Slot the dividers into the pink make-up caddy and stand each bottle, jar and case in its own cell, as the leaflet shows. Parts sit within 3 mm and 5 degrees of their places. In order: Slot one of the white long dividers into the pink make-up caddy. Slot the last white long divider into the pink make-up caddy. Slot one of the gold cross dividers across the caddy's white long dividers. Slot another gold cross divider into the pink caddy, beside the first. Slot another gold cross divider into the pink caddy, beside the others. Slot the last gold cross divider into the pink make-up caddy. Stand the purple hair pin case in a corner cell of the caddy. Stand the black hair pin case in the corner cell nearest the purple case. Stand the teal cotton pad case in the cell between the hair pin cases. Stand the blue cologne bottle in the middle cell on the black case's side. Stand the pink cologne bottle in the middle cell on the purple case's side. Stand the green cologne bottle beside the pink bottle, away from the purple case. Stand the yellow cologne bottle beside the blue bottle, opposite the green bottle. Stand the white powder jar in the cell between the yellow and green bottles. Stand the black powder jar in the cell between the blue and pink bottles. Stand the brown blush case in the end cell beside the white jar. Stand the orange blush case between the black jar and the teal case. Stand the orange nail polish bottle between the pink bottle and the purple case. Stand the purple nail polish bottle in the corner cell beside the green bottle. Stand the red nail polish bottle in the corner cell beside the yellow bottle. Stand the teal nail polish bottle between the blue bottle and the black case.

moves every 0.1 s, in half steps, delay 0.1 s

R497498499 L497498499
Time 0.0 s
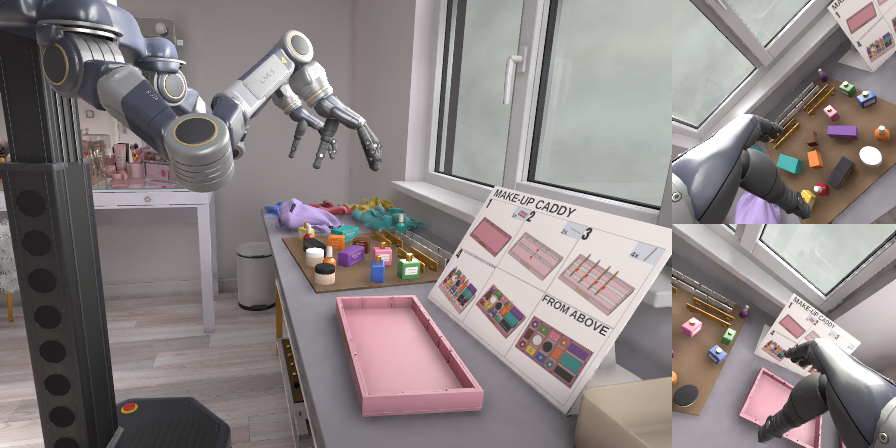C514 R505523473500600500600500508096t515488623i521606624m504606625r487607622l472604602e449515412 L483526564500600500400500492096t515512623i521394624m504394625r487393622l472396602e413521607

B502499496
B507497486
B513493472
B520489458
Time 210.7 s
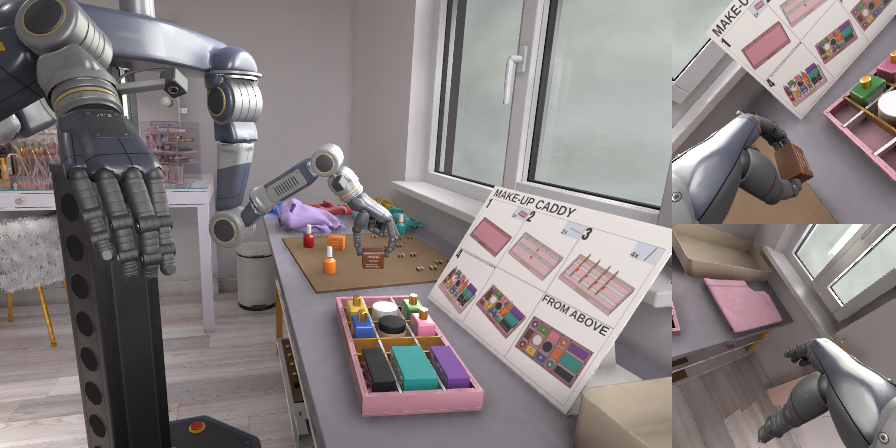C514 R451534353500600500568500427096t515488623i521606624m504606625r487607622l472604602e367522352 L524575483500600500400500498046t515485625i524424625m506424625r490458556l478458551e441568507

L502496394500490500500
L502500414498492501500
L499504440498494501500
L499508467
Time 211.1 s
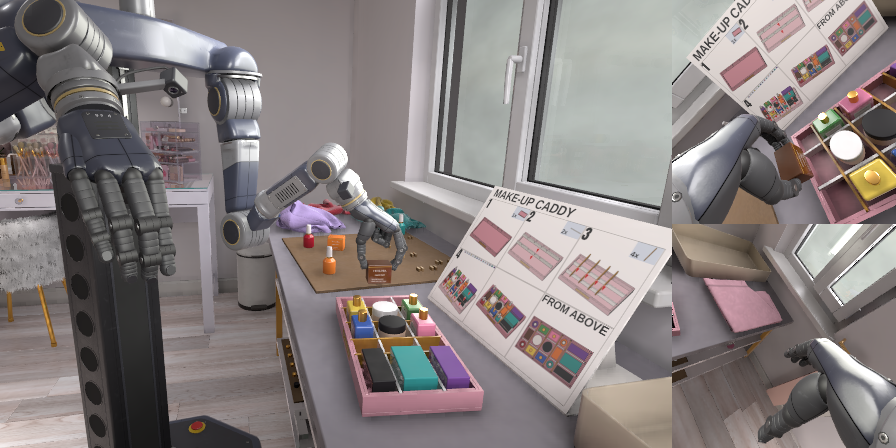C514 R451534352500600500568500427096t515488623i521606624m504606625r487607622l472604602e367522352 L525574462500600500400500491046t515485625i524424625m506424625r490458556l478458551e447567500

L501506488499498498500
L499502498
hold
L499500503
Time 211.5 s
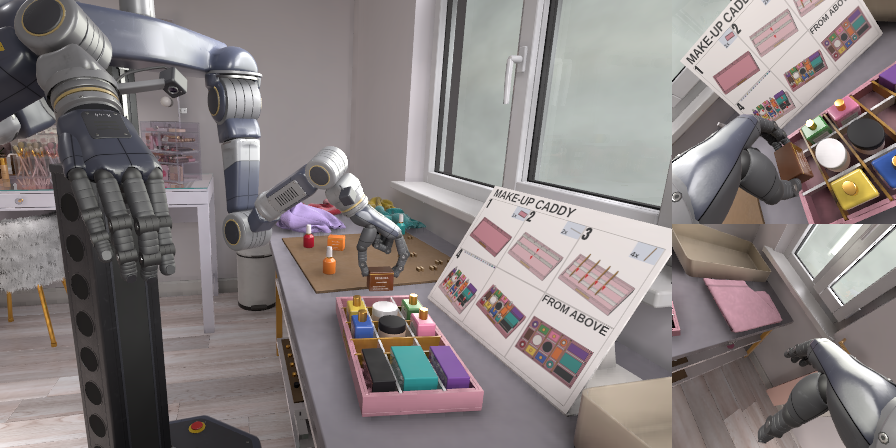C514 R450534353500600500568500427096t515488623i521606624m504606625r487607622l472604602e367522352 L525576457500600500401500489046t515485625i524424625m506424625r490458556l478458551e448567498

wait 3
L500498504
hold
hold
L499500503
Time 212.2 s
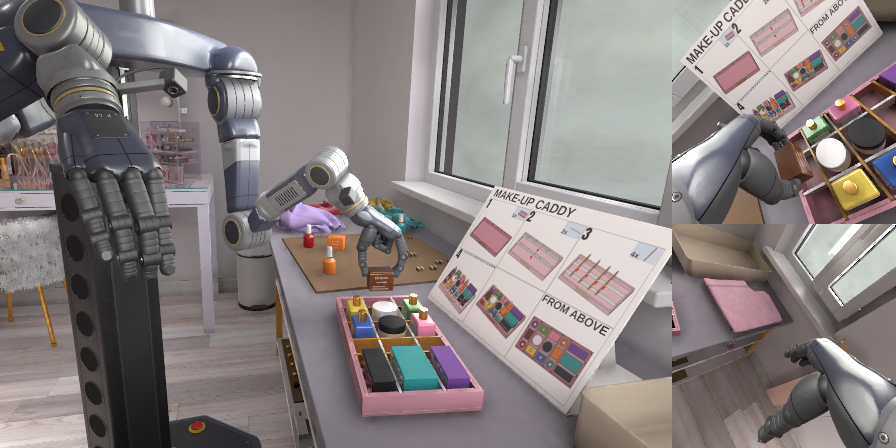C514 R450534353500600500568500427096t515488623i521606624m504606625r487607622l472604602e367522352 L525576458500600500401500489046t515485625i524424625m506424625r490458556l478458551e448567498

hold
L499500503
L499506503498500501500
L498514505
L498526505496500500500
L498538505
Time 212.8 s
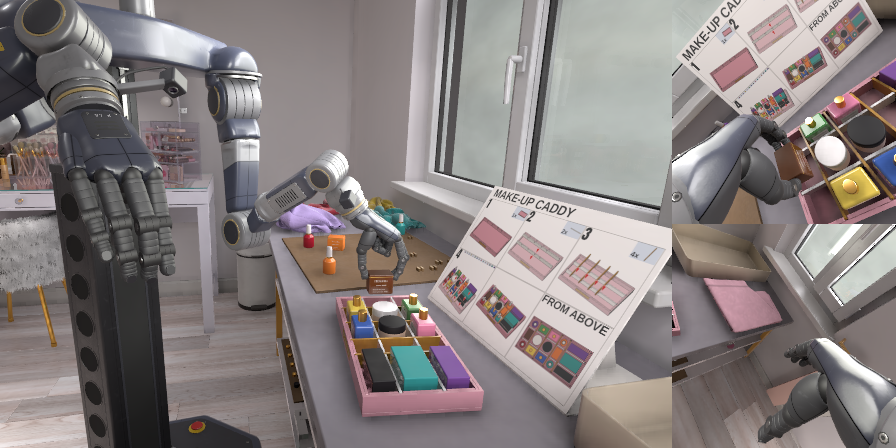C514 R450534352500600500568500427096t515488623i521606624m504606625r487607622l472604602e367522352 L525578458500600499401500490046t515485625i524424625m506424625r490458556l478458551e447567499

L500542504
L499540503
L498532501
L498522501
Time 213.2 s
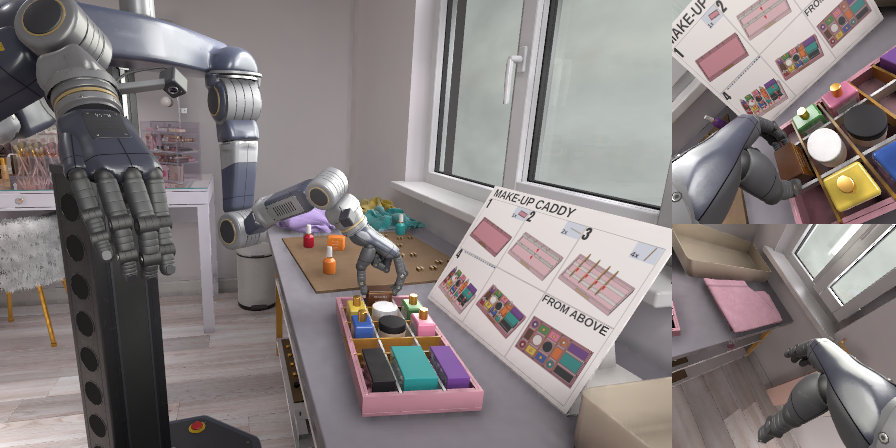C514 R450534353500600500568500427096t515488623i521606624m504606625r487607622l472604602e367522352 L525588458500600498401499489046t515485625i524424625m506424625r490458556l478458551e444568504

L499512503
L499506503
hold
hold
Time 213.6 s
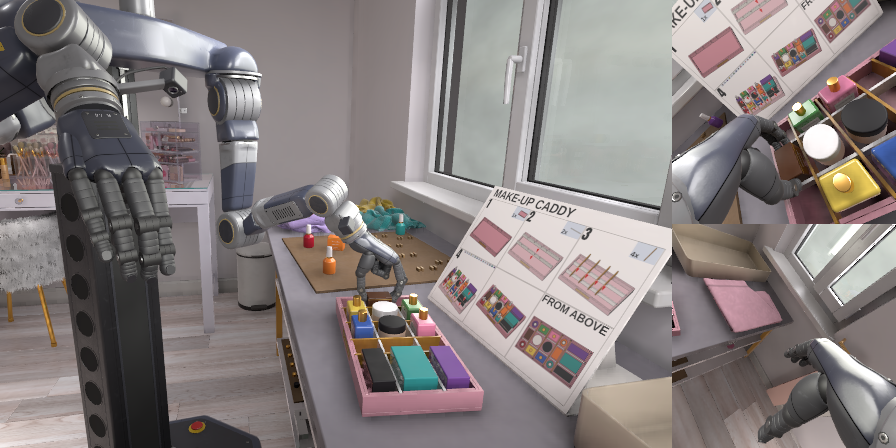C514 R450534353500600500568500427096t515488623i521606624m504606625r487607622l472604602e367522352 L525590458500600498401500489046t515485625i524424625m506424625r490458556l478458551e443568505

Lt500492499i500503500m500504499
Lt500497500i500501500m500501500
Lt500501500i500499500m500499500
Lt500502500i500498500m500498500
Lt500503500i500497500m500497500
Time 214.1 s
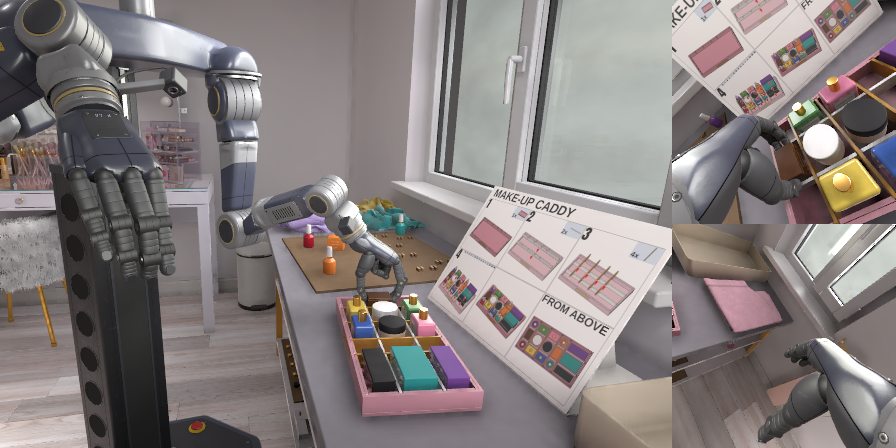C514 R450534353500600500568500427096t515488623i521606624m504606625r487607622l472604602e367522352 L524590458500600498401500489049t515486625i524423625m507423625r490458556l478458551e443568505

Lt500504500i500496500m500495500
Lt500504500i500494500m500492500r500500503l500502504
Lm500491500r500501504l500501503
Lt500501500m500493500r500502507l501502505
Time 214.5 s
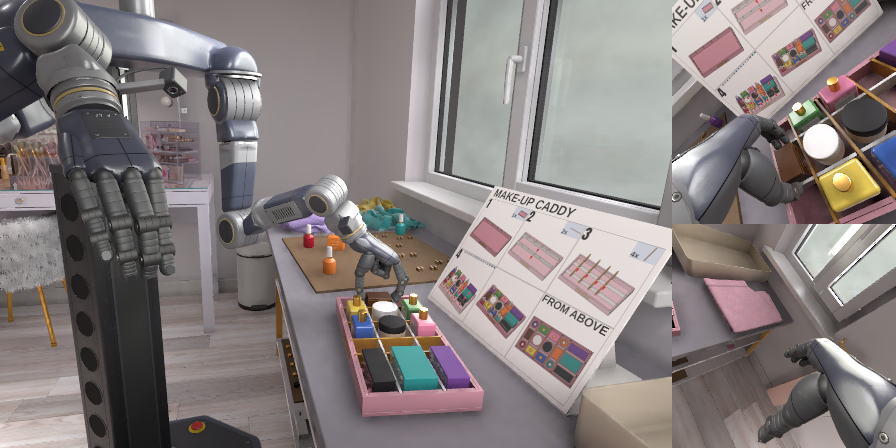C514 R450534353500600500568500427096t515488623i521606624m504606625r487607622l472604602e367522352 L524590458500600498401500489059t515490625i524417625m507417625r490458558l478459553e443568505

Lm500499500l500500503
Lm500502500r500499503l500500503
L499490503r500500502l500500502
L498480510r500500502
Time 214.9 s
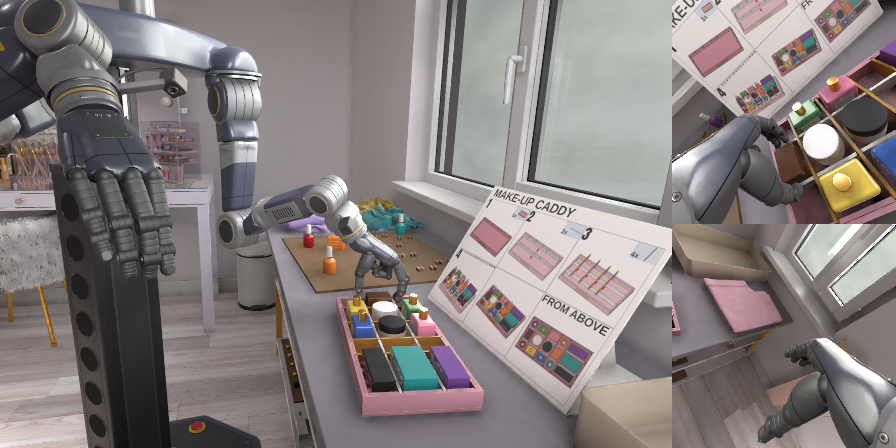C514 R450534353500600500568500427096t515488623i521606624m504606625r487607622l472604602e367522352 L524590458500600498401499489061t515491625i524416625m507414625r490459564l478460557e443568505

L496470527500502500500m500501500l501500501
L492468551500504500500l501500501
L487472581500506500500
L485478604500508500500r500501501l500501501
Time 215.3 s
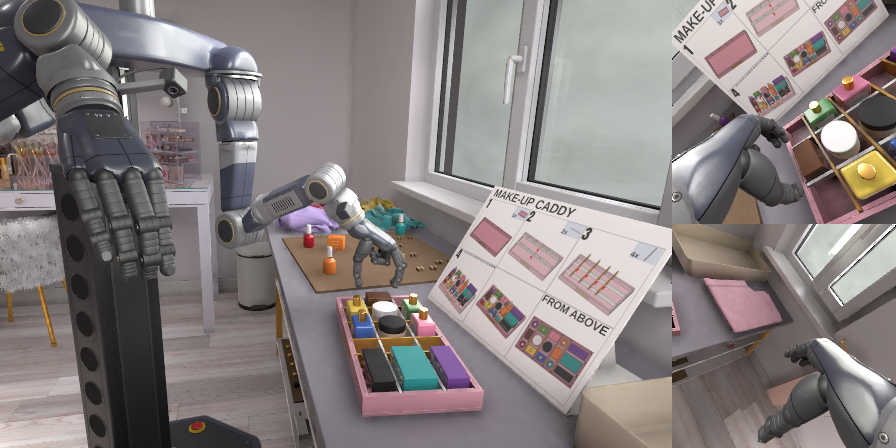C514 R451534352500600500568500427096t515488623i521606624m504606625r487607622l472604602e367522352 L523584466500600498400500492061t515491625i524416625m507416625r490459565l479460559e442568507

L482486621500510500500
L481490626500510500500
L479492627502510499500
L480494629502510499500
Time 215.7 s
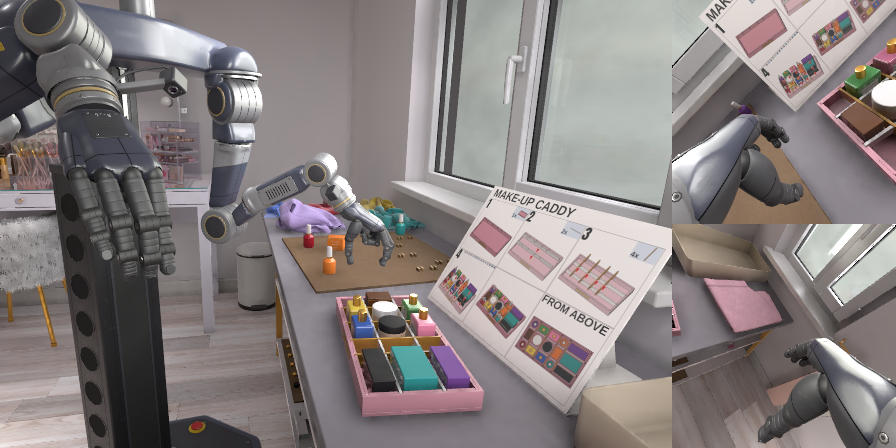C514 R450534353500600500568500427096t515488623i521606624m504606625r487607622l472604602e367522352 L519581493500600498400500499060t515491625i524416625m507416625r490460566l478461560e430567516

L480494629500510500500
L480492629500510500500
L477494628503510501500
L476496626503510501500
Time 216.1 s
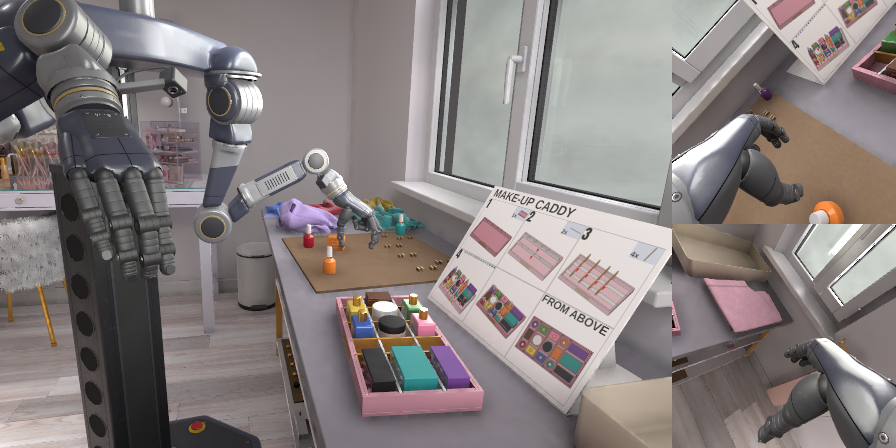C514 R450534353500600500568500427096t515488623i521606624m504606625r487607622l472604602e367522352 L514579525500600499400500507060t515491625i524416625m507416625r490460566l478461560e425566512

L474496627503512501500
L469498625503512501500
L464502621500510500500
L465502618501510502500
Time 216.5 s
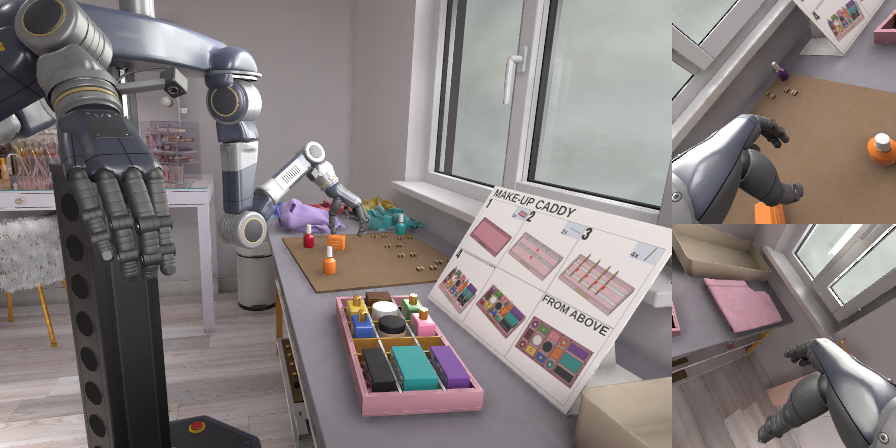C514 R451534353500600500568500427096t515488623i521606624m504606625r487607622l472604602e367522352 L509579550500600499401501514060t515491625i524416625m507416625r490460566l478461560e444568504

L471506602503510501500
L476510581503508501500
L483510551
L493510526
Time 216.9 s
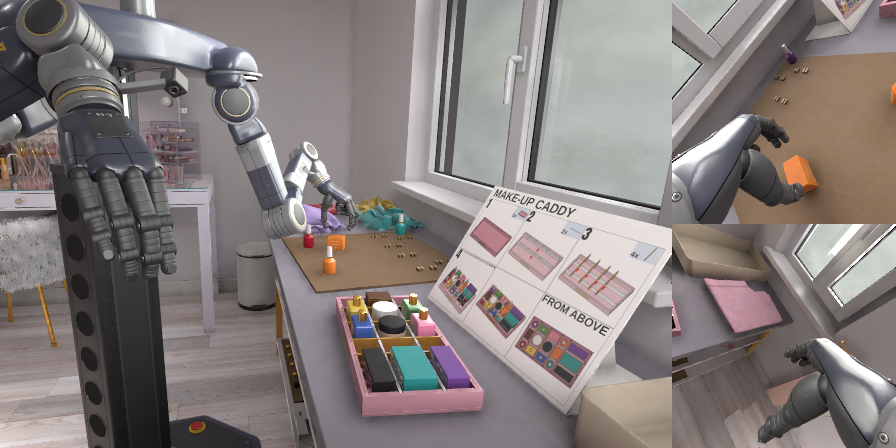C514 R451534353500600500568500427096t515488623i521606624m504606625r487607622l472604602e367522352 L503580570501600499402501520060t515491625i524416625m506416625r490460566l478461560e468563512

L498506510
hold
hold
hold
hold
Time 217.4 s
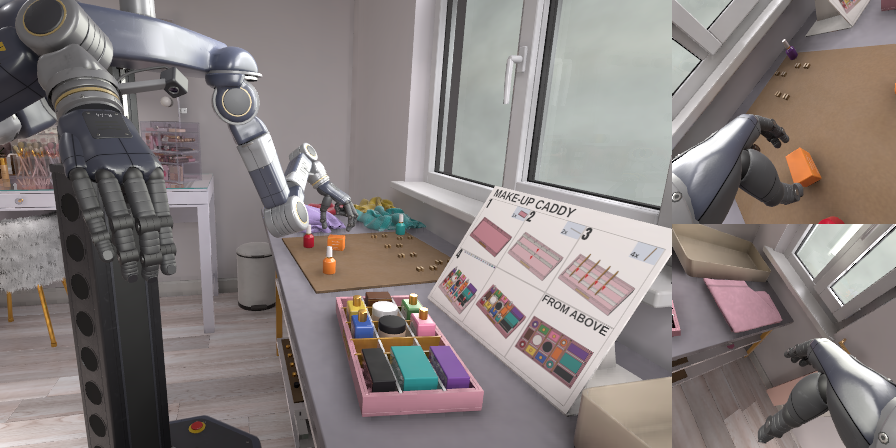C514 R451534353500600500568500427096t515488623i521606624m504606625r487607622l472604602e367522352 L503581572500600500402500521060t515491625i524416625m507416625r490460566l478461560e470562514

L497500499
hold
hold
hold
L500508500500502500500
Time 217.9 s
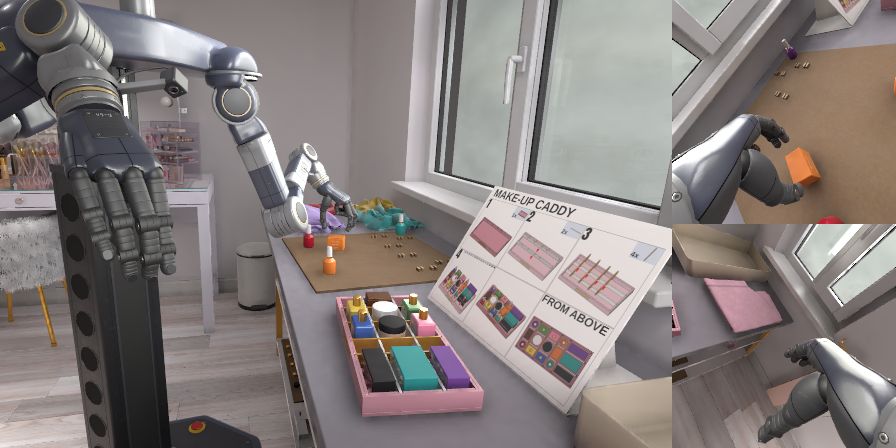C514 R451534353500600500568500427096t515488623i521606624m504606625r487607622l472604602e367522352 L503581572500600500402500521060t515491625i524416625m507416625r490460566l478461560e469562514

L500518500
L498528501
L498534501e490504489
L498530501
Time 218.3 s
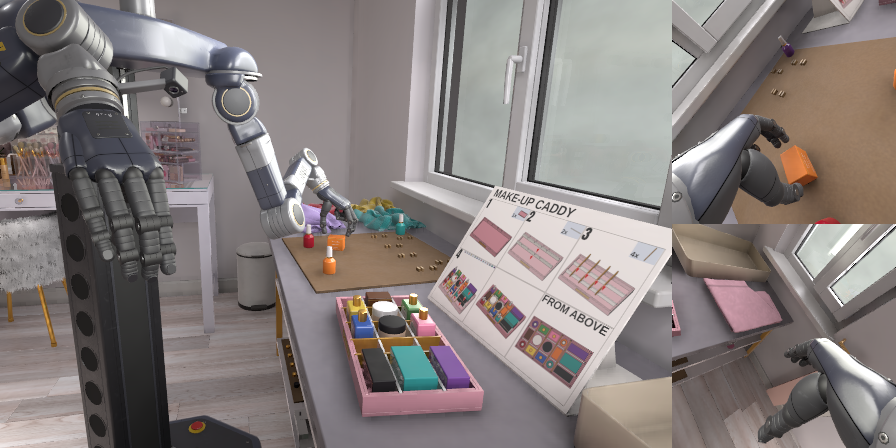C514 R451534353500600500568500427096t515488623i521606624m504606625r487607622l472604602e367522352 L503586572500600500402500522060t515491625i524416625m507416625r490460566l478461560e468563513

L500518500
L500508500
L498502501
hold
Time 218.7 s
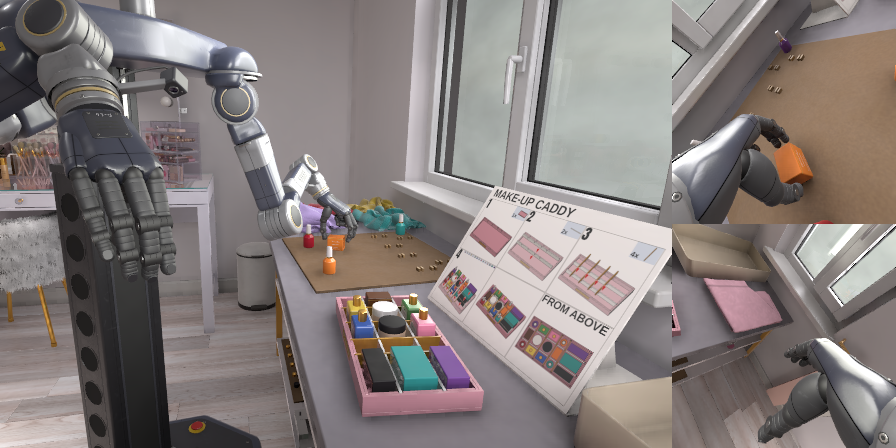C514 R451534353500600500568500427096t515488623i521606624m504606625r487607622l472604602e367522352 L503590572500600500402500522060t515491625i524416625m507416625r490460566l478461560e466563512

hold
Lt500496500i500505500m500505500
L498500501
Lt500496500i500505500m500505500
Lt500496500i500505500m500505500
L498500501498500501500t500496500
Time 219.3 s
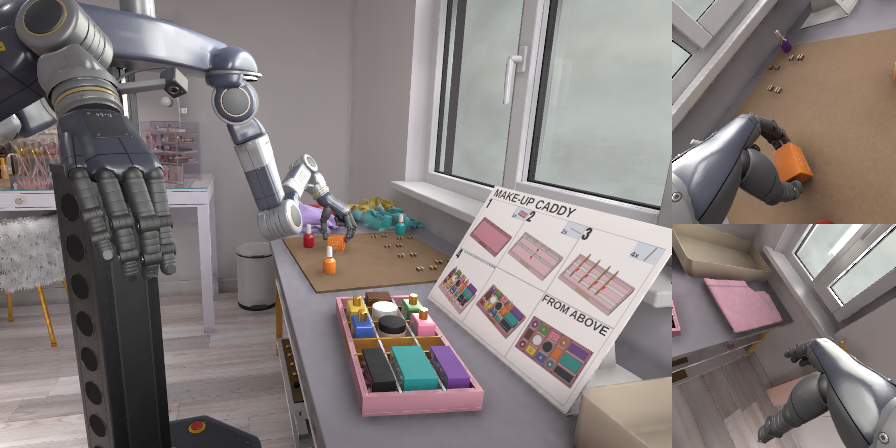C514 R451534353500600500568500427096t515488623i521606624m504606625r487607622l472604602e367522352 L503590572500600500402500521051t515487625i524421625m506421625r490460566l478461560e466563511

Lt500496500
Lt500494499i499503499m500502499r500500499
Lt501483497i499508499m500508498r500500497l501499498
Lt502474494i498513498m499512497
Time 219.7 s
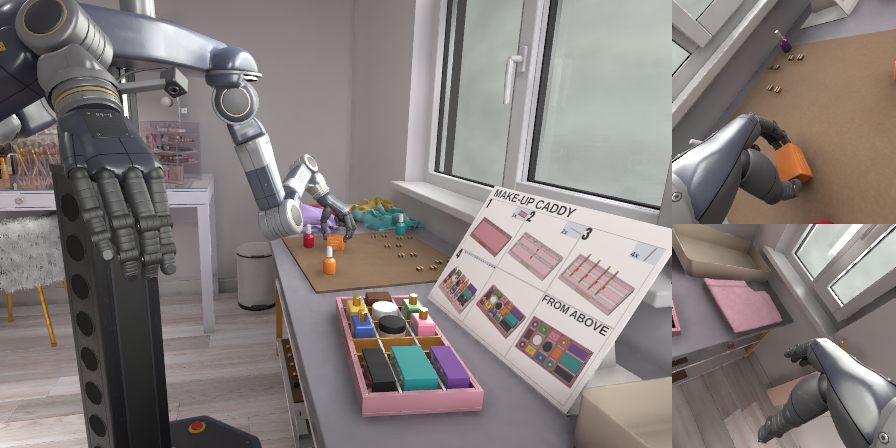C514 R451534353500600500568500427096t515488623i521606624m504606625r487607622l472604602e367522352 L503590572500600500402500521047t515485625i524423625m506423625r490460566l478461560e467563512

Lt502477495i499512498r500500497l501499497
L500492500t502479496r500500497
L499482498t501483497i499510499m500510498r500500497l501500498
L503470487t501486498i499509499m500508498r500500497l500500498
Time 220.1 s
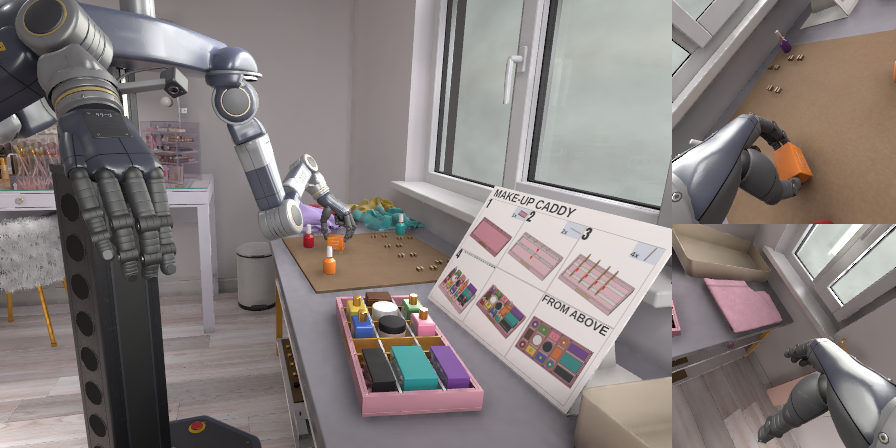C514 R451534353500600500568500427096t515488623i521606624m504606625r487607622l472604602e367522352 L503590572500600500402500521045t515484624i524424625m506424625r490460562l479460556e467563512

L508460471500498500500t500488498i500507499m500507498r500500497l500500498
L515456445500496500500t500490499i500506499m500506499l500500498
L520458416500496500500t500491499i500505499m500505499r500499497l500499498
L526462395500494500500t500491499m500504499l500499498
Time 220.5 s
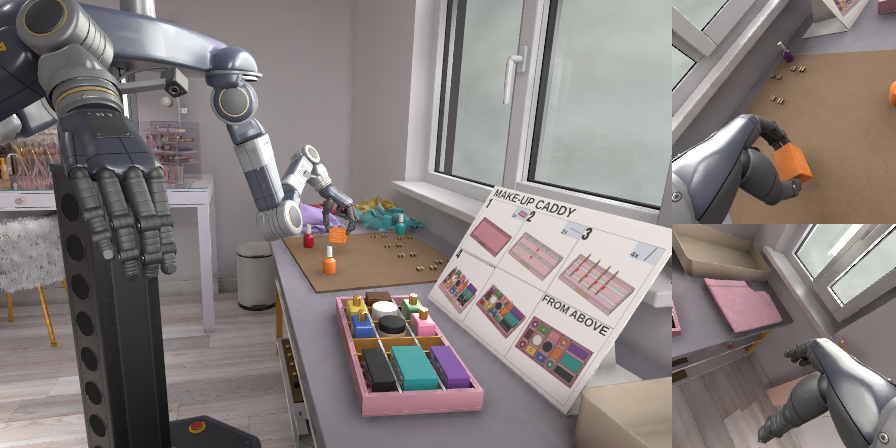C514 R451534353500600500568500427096t515488623i521606624m504606625r487607622l472604602e367522352 L505582565500600500402500520046t515485624i524425625m506424625r490460559l479460554e465564509

L529468385500492500500
L529476380499492498500r500498499l500499499
L527482377499492498500t501490499m500505499
L524488374497492499500t501489499
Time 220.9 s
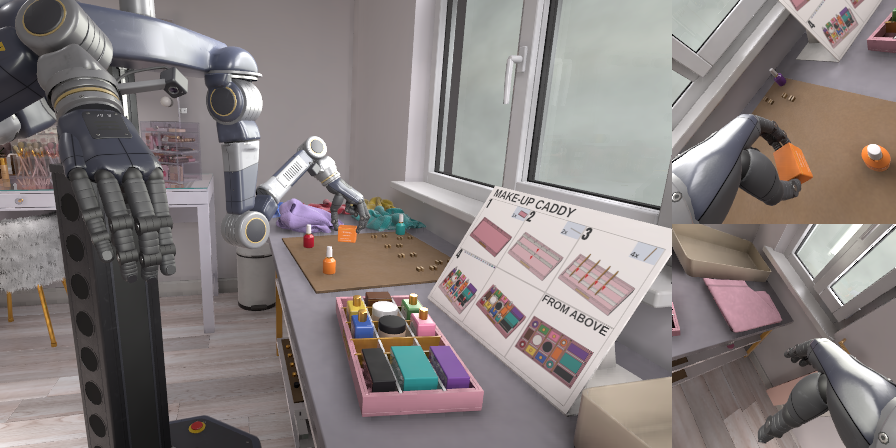C514 R451534353500600500568500427096t515488623i521606624m504606625r487607622l472604602e367522352 L512574536499600501401499514046t515485624i524425625m506424625r490458557l478458552e436568507

L521494373497492499500
L520498371497492499500r499499499
L518500370497492499500
L517498373499492498500
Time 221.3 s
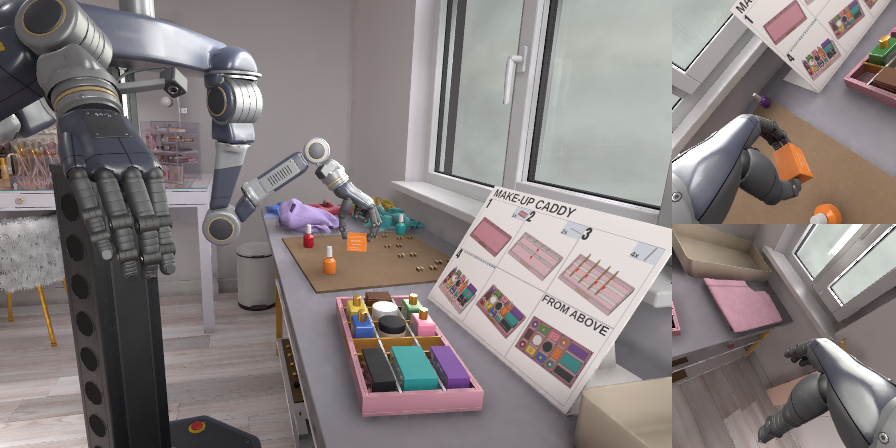C514 R451534353500600500568500427096t515488623i521606624m504606625r487607622l472604602e367522352 L517573507499600500400499508046t515485624i524424625m506424625r490457556l478458551e430567514

L517498373499492498500
L516500371497492499500
L517500373498492501500
L517498373500494500500
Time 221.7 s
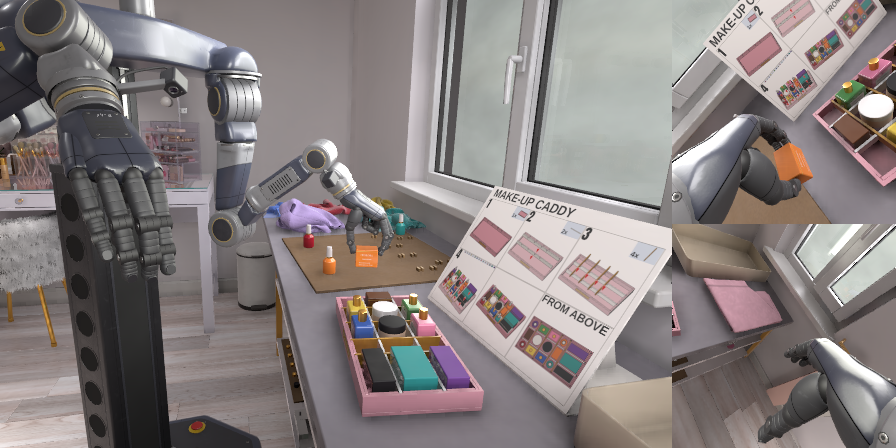C514 R451534353500600500568500427096t515488623i521606624m504606625r487607622l472604602e367522352 L520573481500600500400500503046t515485624i524424625m506424625r489457556l478458551e438568509

L516498371499494498500
L517500373499492498500
L517500373500492500500e535474413
L517498373498492501500
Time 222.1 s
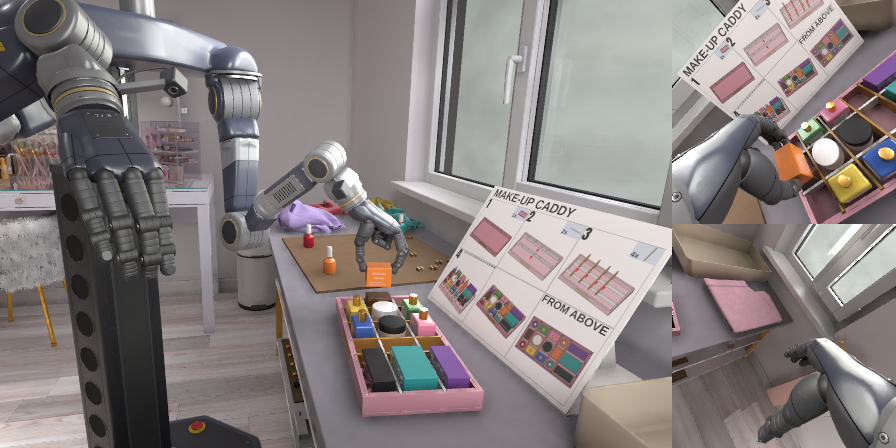C514 R451534353500600500568500427096t515488623i521606624m504606625r487607622l472604602e367522352 L524573452500600500400500497046t515485624i524424625m506424625r489457556l478458551e448566493

L515500374497494499500
L515504387499494498500
L512508409499494498500
L509510437
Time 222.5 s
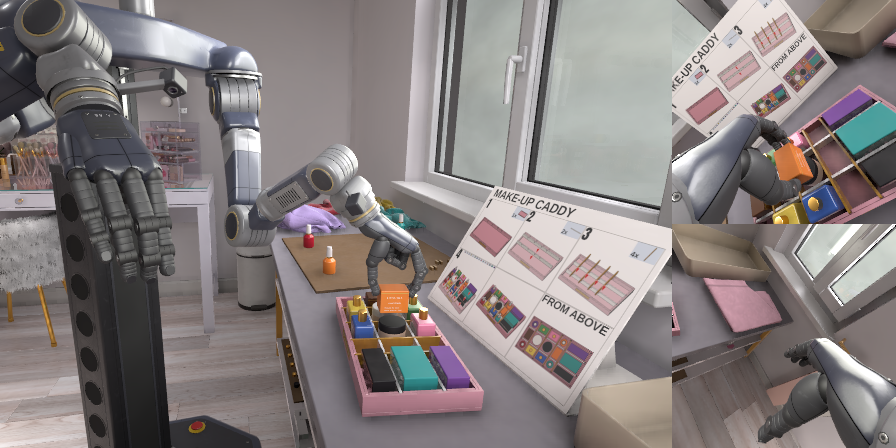C514 R450534352500600500568500427096t515488623i521606624m504606625r487607622l472604602e367522352 L528573424500600501400500492046t515485624i524424625m506424625r489457556l478458551e455558475

L505510466
L500508487498500501500
hold
L499500503
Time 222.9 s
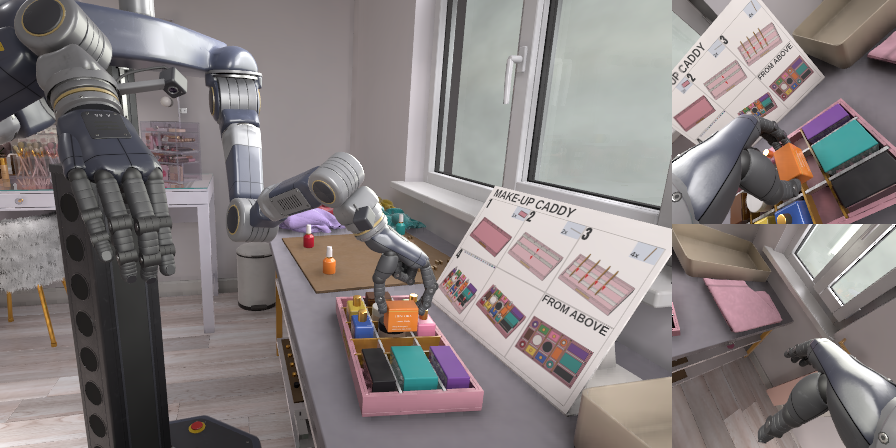C514 R450534353500600500568500427096t515488623i521606624m504606625r487607622l472604602e367522352 L529576414500600500401500490046t515485624i524424625m506424625r489457556l478458551e457554469

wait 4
L500498504
hold
L500498504500498500500
hold
